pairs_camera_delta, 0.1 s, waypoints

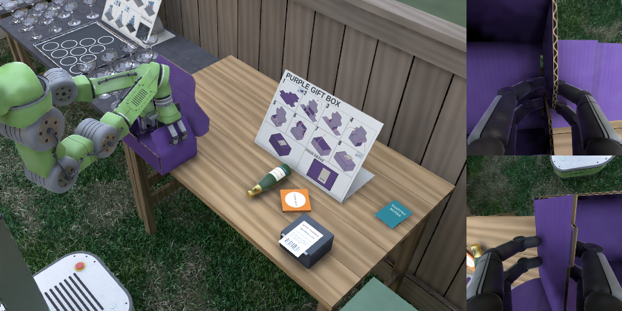R -206 -48 1712, 16 84 52, -65 -30 70, 2, tips 19 -11 131, 18 7 132, -18 8 131, -18 -11 131. L -357 -98 1901, -19 75 63, -64 -58 50, 0, tips 19 9 146, 18 -5 143, -18 -6 139, -18 8 140. Base. Camera 2033, 0 -72 -69

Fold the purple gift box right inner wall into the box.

R: position x=+1 y=+0 z=+2 rotation rx=+0.0 ry=-0.2 rz=+0.1 grip=+29 thumb thumb_x=+0 thumb_y=-15 thumb_z=+0 index index_x=+0 index_y=+19 index_z=-2 middle middle_x=+0 middle_y=+18 middle_z=-1 ring ring_x=+0 ring_y=-18 ring_z=-2 | L: position x=-4 y=+12 z=+8 rotation rx=-1.1 ry=-0.6 rz=+0.8 thumb thumb_x=+0 thumb_y=-14 thumb_z=-6 index index_x=+0 index_y=+13 index_z=-6 middle middle_x=+0 middle_y=+8 middle_z=-2 ring ring_x=+0 ring_y=-11 ring_z=-3 | base forward=+0 left=+0 turn_left=+0.0
